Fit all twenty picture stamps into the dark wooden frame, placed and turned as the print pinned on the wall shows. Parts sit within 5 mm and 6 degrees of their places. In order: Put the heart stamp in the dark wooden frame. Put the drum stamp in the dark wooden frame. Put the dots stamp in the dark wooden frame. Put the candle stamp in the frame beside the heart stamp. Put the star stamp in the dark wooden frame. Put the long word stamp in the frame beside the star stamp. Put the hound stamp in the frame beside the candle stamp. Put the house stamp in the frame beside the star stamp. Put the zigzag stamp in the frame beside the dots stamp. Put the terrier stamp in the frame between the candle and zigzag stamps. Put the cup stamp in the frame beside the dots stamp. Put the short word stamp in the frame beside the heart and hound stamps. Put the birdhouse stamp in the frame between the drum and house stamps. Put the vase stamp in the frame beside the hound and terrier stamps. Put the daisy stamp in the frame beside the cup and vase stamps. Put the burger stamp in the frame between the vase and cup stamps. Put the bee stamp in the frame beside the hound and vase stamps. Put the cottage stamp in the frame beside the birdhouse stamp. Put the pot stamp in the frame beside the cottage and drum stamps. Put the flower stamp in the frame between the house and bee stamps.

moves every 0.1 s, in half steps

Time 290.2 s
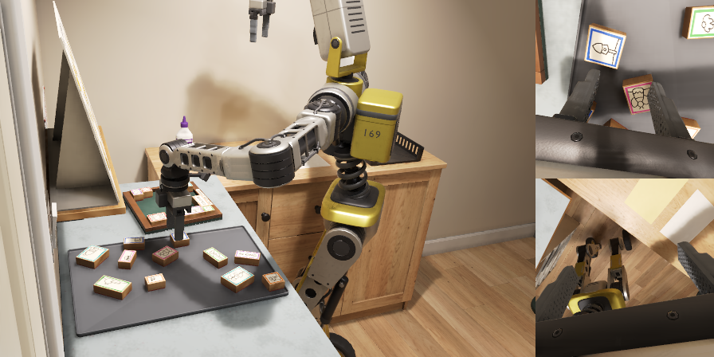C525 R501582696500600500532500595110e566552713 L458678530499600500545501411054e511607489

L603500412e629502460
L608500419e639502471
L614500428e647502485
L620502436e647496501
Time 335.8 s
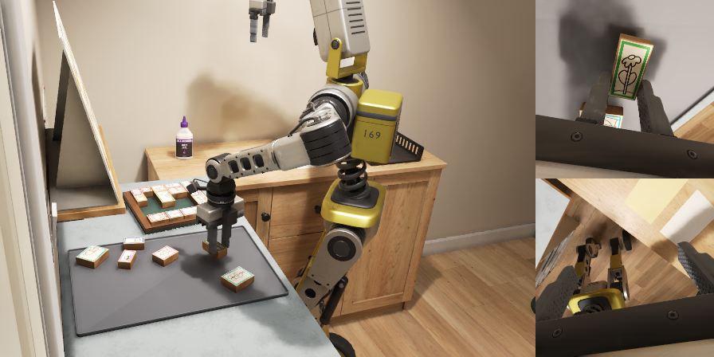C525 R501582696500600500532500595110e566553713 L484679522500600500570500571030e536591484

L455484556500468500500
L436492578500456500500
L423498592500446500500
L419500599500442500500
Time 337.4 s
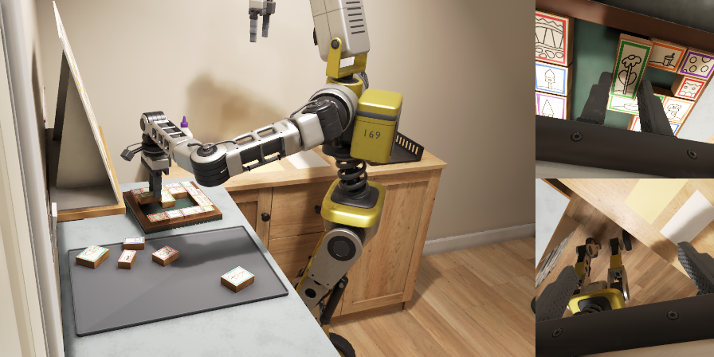C525 R501582696500600500532500595110e566552713 L433679585500600500452500588030e477627529

L500502500500500500500
L500500500
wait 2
L500502500
L502506500
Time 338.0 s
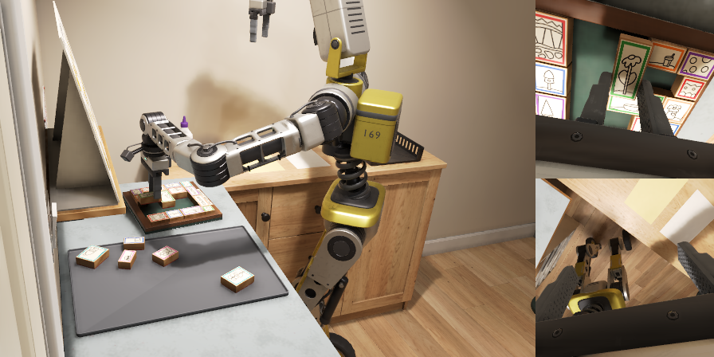C525 R501582696500600500532500595110e566552713 L433679585500600500452500587030e477627529

L502512500
L500518500
L500522502
L499524504
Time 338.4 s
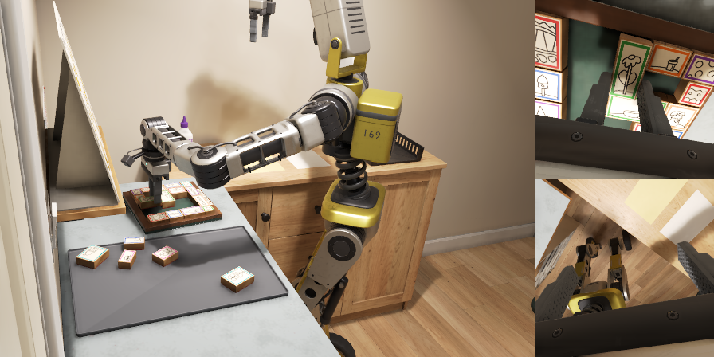C525 R501582696500600500532500595110e566552713 L433683586500600500452500588030e478628529

L500520502
L500512500
hold
hold
hold
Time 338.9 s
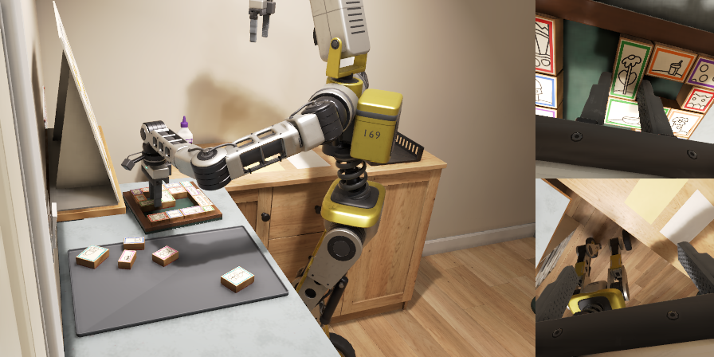C525 R501582696500600500532500595110e566552713 L433686586500600500452500588030e478630529

L498500500500500500510
L498500500500500500509
L500500500
hold
L500492500
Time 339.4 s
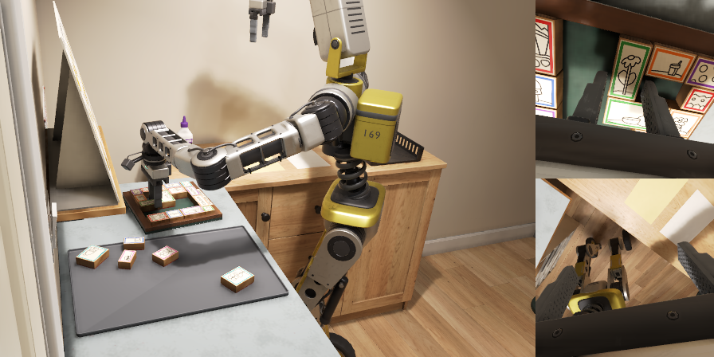C525 R501582696500600500532500595110e566552713 L433686586500600500452500588039e478630529

L500480500
L499470494500502500500
L500470482500504502500
L499476457499510504525
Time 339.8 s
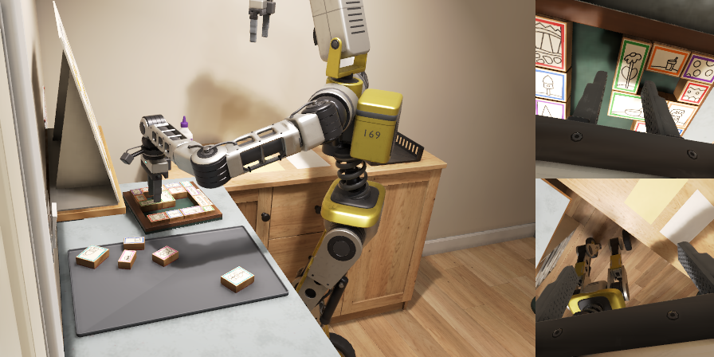C525 R501582696500600500532500595110e566552713 L433680584499600500453500588039e478627527

L497482428497516505500
L495490401496522507500
L494496386496526507500
L496500378496528509500
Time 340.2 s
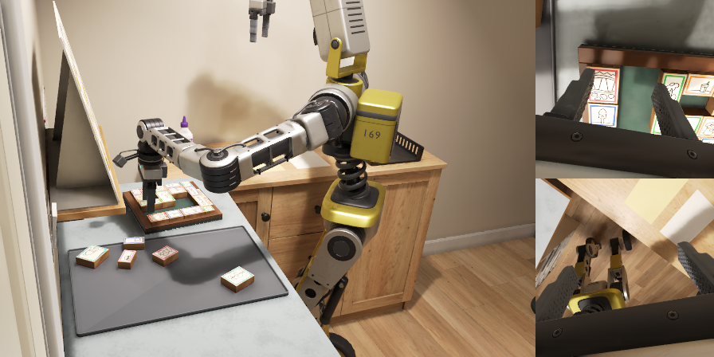C525 R501582696500600500532500595110e566552713 L431678564494600498467500595064e485623513

L496500378498528510500
L496502376498528510500
L494506378498528510500
L493510382498528510500
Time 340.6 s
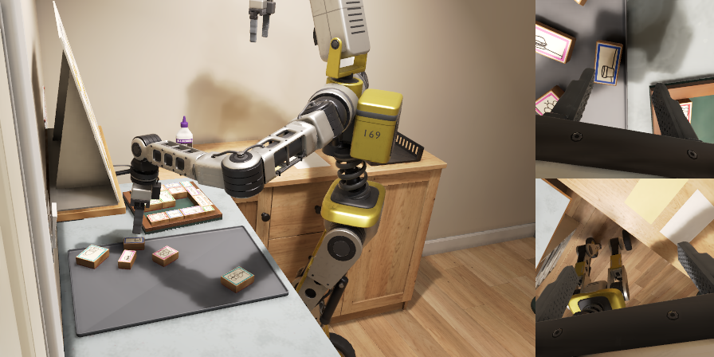C525 R501582696500600500532500595110e566552713 L430678537486599499489500599064e498617498

L495512390498526510500
L497510411498520508500
L497508440499514506500
L498504469
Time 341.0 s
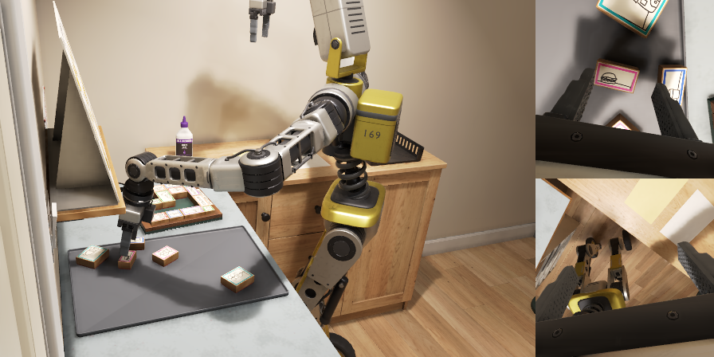C525 R501582696500600500532500595110e566552713 L429680517480598501504500600064e507613492

L501502488500502502500
hold
hold
hold
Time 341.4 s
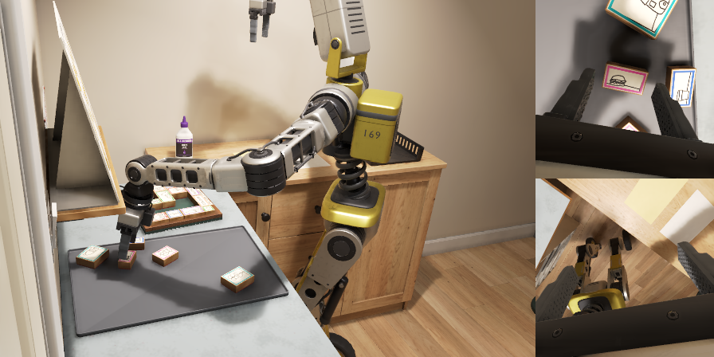C525 R501582696500600500532500595110e566552713 L429681515479598501505500600064e507613492

L500510502
L499520504
L500524502
L500520500
